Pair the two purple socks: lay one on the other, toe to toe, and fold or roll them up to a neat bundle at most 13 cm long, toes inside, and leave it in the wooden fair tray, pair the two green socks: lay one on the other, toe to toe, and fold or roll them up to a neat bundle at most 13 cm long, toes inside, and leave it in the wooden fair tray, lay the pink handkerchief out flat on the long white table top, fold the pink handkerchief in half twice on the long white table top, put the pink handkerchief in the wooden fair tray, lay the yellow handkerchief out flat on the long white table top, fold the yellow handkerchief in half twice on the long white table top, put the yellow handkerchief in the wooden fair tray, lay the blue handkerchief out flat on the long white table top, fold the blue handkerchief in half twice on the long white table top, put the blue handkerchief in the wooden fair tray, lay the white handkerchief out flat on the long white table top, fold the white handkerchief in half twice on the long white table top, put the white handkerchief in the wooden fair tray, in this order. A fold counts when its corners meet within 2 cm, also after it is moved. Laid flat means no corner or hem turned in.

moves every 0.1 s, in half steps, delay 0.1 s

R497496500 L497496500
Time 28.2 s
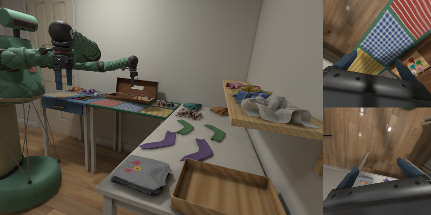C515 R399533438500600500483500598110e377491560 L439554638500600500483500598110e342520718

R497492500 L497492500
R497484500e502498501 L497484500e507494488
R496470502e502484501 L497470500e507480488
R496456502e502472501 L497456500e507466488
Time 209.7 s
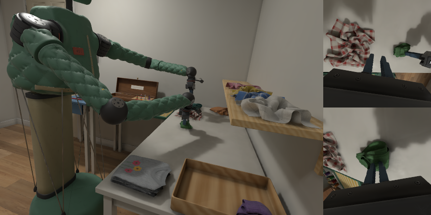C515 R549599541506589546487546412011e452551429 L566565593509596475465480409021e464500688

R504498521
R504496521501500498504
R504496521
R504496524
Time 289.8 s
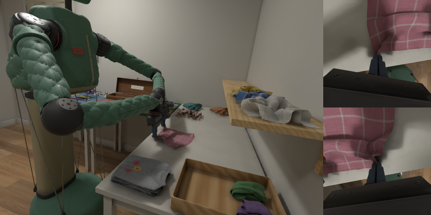C515 R499604485507600498468500405002e426544381 L512602528521597492432509427002e486525656

L497496500
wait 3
R497498495500500500510
R494498488500500500522
R493496487
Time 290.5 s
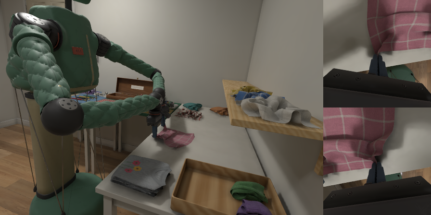C515 R499604484507600498468500405002e425544380 L512602528521597492432509427002e486525656

R494496488500500500528
R495494491
R495492491501500498500
R495486493499500494500
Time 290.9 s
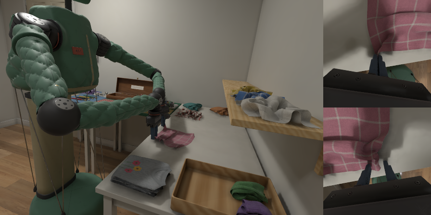C515 R498604482507600498468500405036e424543379 L512602528522597492432509427002e486525656

R495476493498500493500
R497464495496500492500e508482491
R499458492498500490500
R503456490494500485500
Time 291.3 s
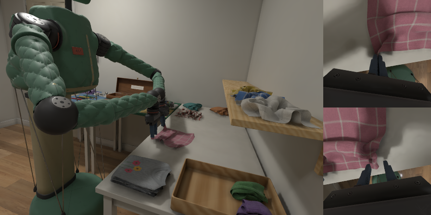C515 R498598481512599496468500405036e424540376 L512602528521597492432509427002e486526656

R508456486494500479500
R515454484492500475500
R522454479492500475500
R527454476492500475500
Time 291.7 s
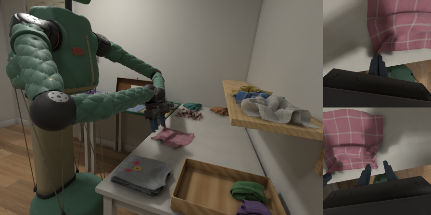C515 R500590478527596491468500405036e423536373 L512602528522597492432509427002e486526656

R529454477492500478500
R520468485496500486500
hold
hold
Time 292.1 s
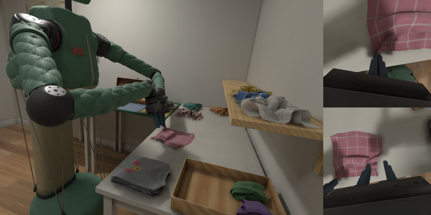C515 R505582474538592487468500405036e423533371 L512602528521597492432509427002e486526656

hold
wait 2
R513502487502500507491 L498496499508498493500
R530506475504500514483 L498496499516496490500
R539508470505500517500e513486503 L498498499520496488500
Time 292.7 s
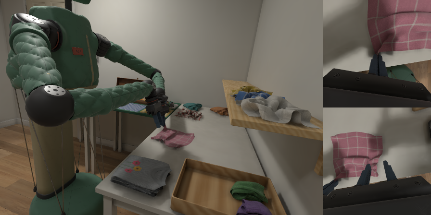C515 R506583474537592488468500405035e423533371 L512602528523597493433511427002e486526655

R538510472506500518491e515488507 L498500499521496486500
R539510475506500518500e515494510 L499498502520494485500
R540508473506500518500e518496512 L496498502520494485500
R540508473506500515500e520494514 L496496502520496485500
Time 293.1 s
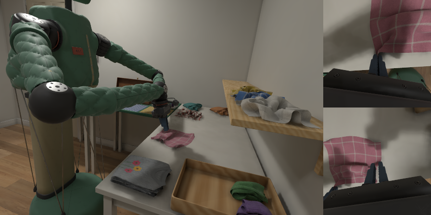C515 R516586467523597492468500405010e427530372 L512603528533594510438529427002e491529646

R542510470506500515497 L497496500521496486500
R541512471506500515500 L497498500520496485500
R541512471504500514495 L497500500520496485500
R543510473504500514500 L496500502520496485500e527494450
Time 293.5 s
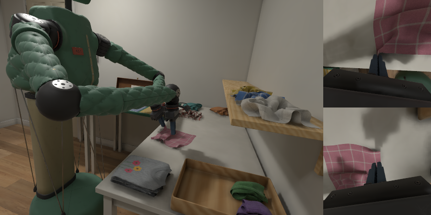C515 R525589461511599496468500405000e430529375 L512603529542588524444545431002e494531638

R541510471504500514500 L494498501518496487500e534480448
R525504482 L497496500512498492500
R508500493
R497496500500500500500
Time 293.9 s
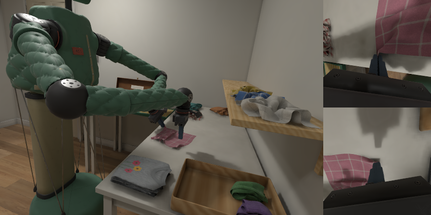C515 R533591457504600499468500405000e433528377 L512603529548581533449556435002e498528632

hold
hold
hold
hold
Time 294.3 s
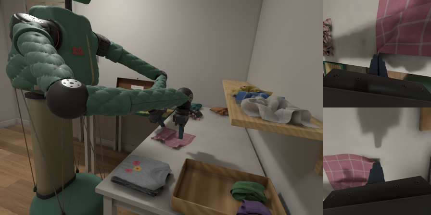C515 R532591457503600499468500405000e433528377 L512603529548581533449556435002e498528632

L498498499
L498500499
hold
hold
hold
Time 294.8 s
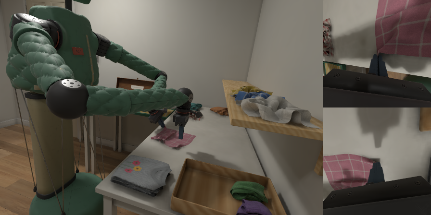C515 R532591457503600499468500405000e433528377 L512603529548581533449556435002e498528632

R477514515501508498516
R459532529503516497531
R455538530504520495500
R468534520504518495500
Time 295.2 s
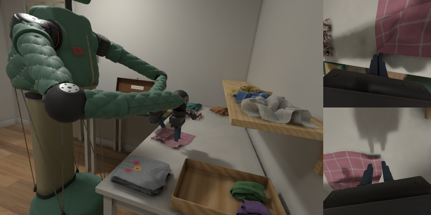C515 R527595461505600499461501408031e431531377 L512603529548581533449556435002e498528632

R480532512503512497500
R489530504
R494526501
R496524502
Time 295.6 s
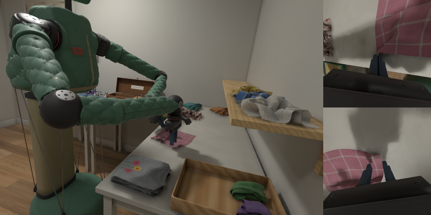C515 R524602463506600500455503411031e428537377 L512603529548581533449556435002e498528632

R497514500
hold
hold
hold
hold
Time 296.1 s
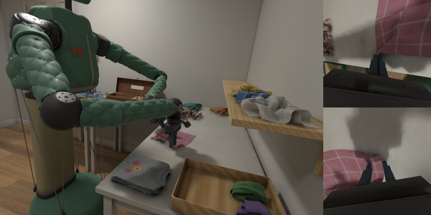C515 R524605463506600500455503411031e427538378 L512603529548581533449556435002e498528632

R497500500
R497502500
R498504499
R498504499
R497504500
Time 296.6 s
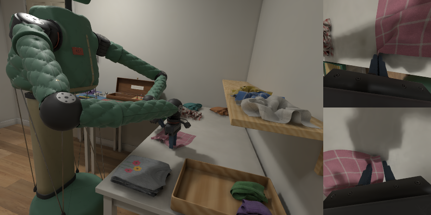C515 R524606463506600500455503411031e427539378 L512603529548581533449556435002e498528632

hold
R497504500
hold
hold
